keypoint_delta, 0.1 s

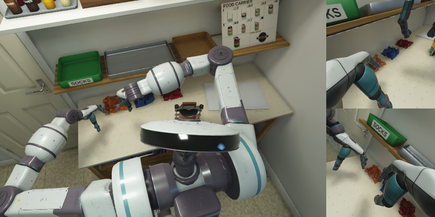R -246 925 684, 1 100 0, -61 0 79, 47, tips 21 24 153, 34 93 155, 9 91 155. L -427 1036 653, 33 94 -5, -12 -1 -99, 119, tips 22 13 152, 30 -125 155, 6 -131 154. Base. Camera 2036, -2 81 58, 100 2 0

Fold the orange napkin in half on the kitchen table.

R500500500528500464472500536t500472501i497529501m498524503 Lt500501500i500496498m500500500 B500500500
